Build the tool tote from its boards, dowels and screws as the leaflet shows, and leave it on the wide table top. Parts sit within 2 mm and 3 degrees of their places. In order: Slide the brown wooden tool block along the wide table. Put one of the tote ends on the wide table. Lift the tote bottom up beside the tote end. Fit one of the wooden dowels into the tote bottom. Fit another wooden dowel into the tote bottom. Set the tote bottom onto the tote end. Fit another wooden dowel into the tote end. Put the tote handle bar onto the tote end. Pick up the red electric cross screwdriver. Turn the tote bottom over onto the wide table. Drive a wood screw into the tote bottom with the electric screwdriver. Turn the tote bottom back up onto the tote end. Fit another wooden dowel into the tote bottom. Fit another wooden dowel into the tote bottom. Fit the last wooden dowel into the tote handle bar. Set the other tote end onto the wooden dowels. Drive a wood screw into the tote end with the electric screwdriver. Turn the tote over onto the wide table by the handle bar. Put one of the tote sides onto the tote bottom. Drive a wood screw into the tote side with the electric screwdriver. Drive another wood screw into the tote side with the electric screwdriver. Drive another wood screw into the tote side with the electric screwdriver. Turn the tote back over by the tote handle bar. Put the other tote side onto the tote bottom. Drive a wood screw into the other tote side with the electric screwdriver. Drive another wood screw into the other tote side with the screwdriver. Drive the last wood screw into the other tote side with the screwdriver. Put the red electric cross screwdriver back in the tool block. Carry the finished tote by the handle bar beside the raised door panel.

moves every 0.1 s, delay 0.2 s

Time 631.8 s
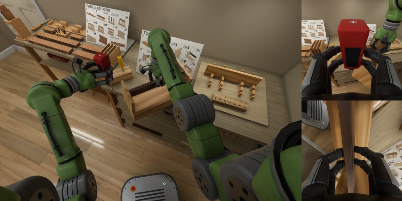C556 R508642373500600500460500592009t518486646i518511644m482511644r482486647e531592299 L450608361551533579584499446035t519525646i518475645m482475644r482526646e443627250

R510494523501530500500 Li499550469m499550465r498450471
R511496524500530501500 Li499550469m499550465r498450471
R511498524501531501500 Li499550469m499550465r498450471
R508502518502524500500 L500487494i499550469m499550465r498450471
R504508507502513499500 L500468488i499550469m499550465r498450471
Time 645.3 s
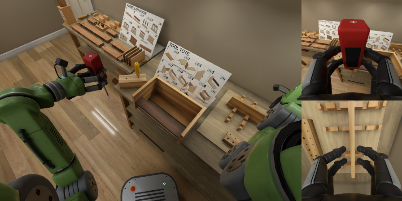C556 R657654335500600499569500573026t518479646i518521647m482521646r482479647e596596289 L450595345551533579584499446035t519525646i518475645m482475644r482526646e442632251

Li498550469m498550465r498450471
Li498550469m498550465r498450471
Li498550469m498550465r498450471
R500498498 Li498550469m498550465r498450471
R500497497501500500500 Li498550469m498550465r498450471
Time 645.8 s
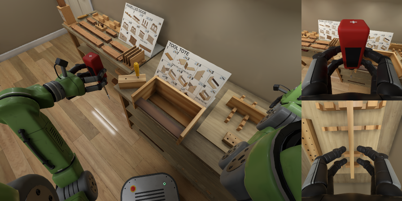C556 R657654335500600499569501573026t518479646i518521647m482521646r482479647e595596289 L449595344551533579584499446035t519525646i518475645m482475644r482526646e441632250

R499496496 Li498550469m498550465r498450471
Li498550469m498550465r498450471
Li498550469m498550465r498450471
Li498550469m498550465r498450471
Li498550469m498550465r498450471
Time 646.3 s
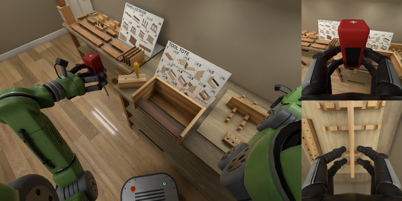C556 R656654334500600500569500573026t518479646i518521647m482521646r482479647e595596287 L449595344551533579584499446035t519525646i518475645m482475644r482526646e441632250

Li498550469m498550465r498450471
Li498550469m498550465r498450471
Li498550469m498550465r498450471
Li498550469m498550465r498450471
Li498550469m498550465r498450471
Li498550469m498550465r498450471
Li498550469m498550465r498450471
Li498550469m498550465r498450471
Li498550469m498550465r498450471
Li498550469m498550465r498450471
Li498550469m498550465r498450471
R499503499 Li498550469m498550465r498450471e502495496
R498519500500499500500 Li498550469m498550465r498450471
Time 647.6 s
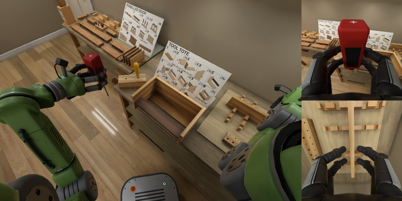C556 R657654334500600500569500573026t518479646i518521647m482521646r482479647e595596288 L449595344551533579584499446035t519525646i518475645m482475644r482526646e441632250

R497531502 Li498550469m498550465r498450471
R497532501 Li498550469m498550465r498450471
R499525501 Li498550469m498550465r498450471
R499522499 Li498550469m498550465r498450471
R499517499 Li498550469m498550465r498450471
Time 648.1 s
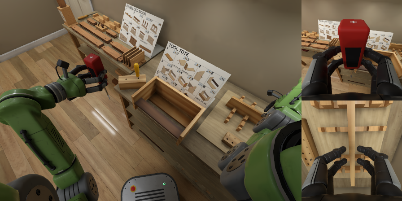C556 R656665335499600500568501573026t518479646i518521647m482521646r482479647e595601288 L449596344551533579584499446035t519525646i518475645m482475644r482526646e442633249

R499509498 Li498550469m498550465r498450471
Li498550469m498550465r498450471
Li498550469m498550465r498450471
Li498550469m498550465r498450471
Rt500503501i500496500m500497501r500504500 Li498550469m498550465r498450471
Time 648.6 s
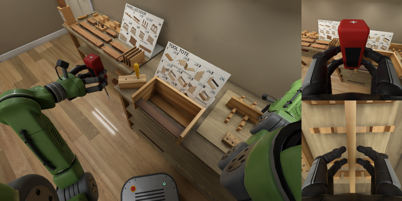C556 R656673335500600500568500573026t518479646i518521647m482521646r482479647e595604288 L449596344551533579584499446035t519525646i518475645m482475644r482526646e442633249

Rt500504501i500495500m500496501r500506500 Li498550469m498550465r498450471
Rt500505500i500495500 Li498550469m498550465r498450471
Rt500506500i500495500m500494500r500506500 Li498550469m498550465r498450471
Rt500506500i500495500m500494500r500506500 Li498550469m498550465r498450471
Rt500505500i500498500m500494500r500506500 Li498550469m498550465r498450471
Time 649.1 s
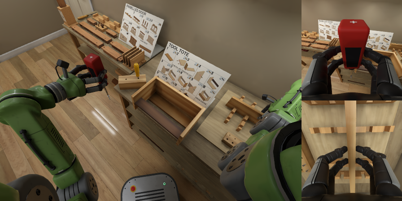C556 R656673335500600500568500573017t518483647i518516647m482517647r482484647e595604288 L449596344551533579584499446035t519525646i518475645m482475644r482526646e442633249

Rt500504498i500495498m500495498r500506498 Li498550469m498550465r498450471
Rt500518491i500473486m500474486r500526486 Li498550469m498550465r498450471
Rt500530481i500457471m500457470r500542470 Li498550469m498550465r498450471
Rt500535475i500451461m500451460r500548460 Li498550469m498550465r498450471
Rt500534476i500452462m500452461r500547461 Li498550469m498550465r498450471
Rm500452462r500546462 Li498550469m498550465r498450471
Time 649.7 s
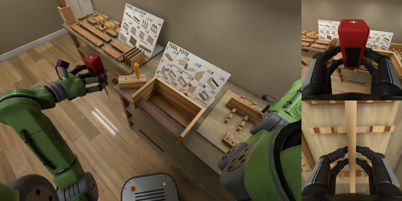C556 R656673335500600500568500573010t518488646i518514646m482514646r482488647e595604288 L449596344551533579584499446035t519525646i518475645m482475644r482526646e442633249

Rt501533478r500546463 Li498550469m498550465r498450471
Li498550469m498550465r498450471
Li498550469m498550465r498450471
Li498550469m498550465r498450471
Li498550469m498550465r498450471
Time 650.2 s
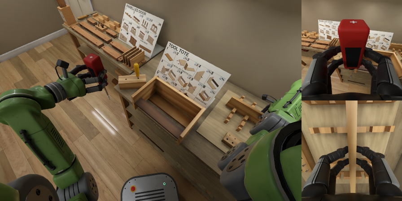C556 R656673335500600500568500573009t518489645i518514646m482514646r482489646e595604288 L449596344551533579584499446035t519525646i518475645m482475644r482526646e441633249

Li498550469m498550465r498450471
Li498550469m498550465r498450471
R499497499 Li498550469m498550465r498450471
Li498550469m498550465r498450471
Li498550469m498550465r498450471
Li498550469m498550465r498450471
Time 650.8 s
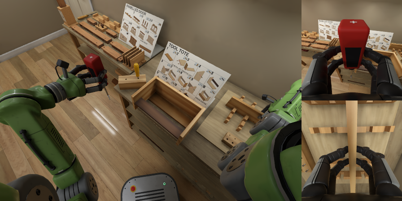C556 R656673335500600500568500573009t519489645i518514646m482514646r482489646e595604288 L449596344551533579584499446035t519525646i518475645m482475644r482526646e441633249

Li498550469m498550465r498450471
R499497499 Li498550469m498550465r498450471
R499488499 L509498508500505500500i498550469m498550465r498450471
R499475499 L522497521500512500500i498550469m498550465r498450471
R497466502501500499500 L530497529500517500500i498550469m498550465r498450471
